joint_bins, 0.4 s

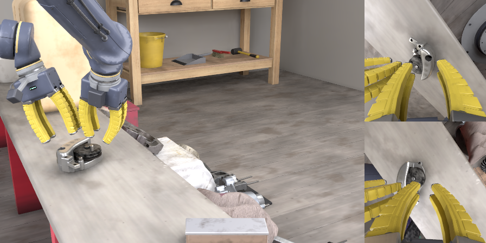R joints 63 27 -114 76 -97 48 -40, 508 -131 82, -16 30 -94, 93 -28 -25, 24. L joints 6 -7 -49 86 16 -98 158, 412 -113 81, 34 -4 -94, -92 20 -34, 55. Camera 661 -1144 441, 4 95 -31, 100 -4 -2

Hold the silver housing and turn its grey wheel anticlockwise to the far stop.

127 126 128 124 131 131 121 54 130 128 127 120 126 135 127 125
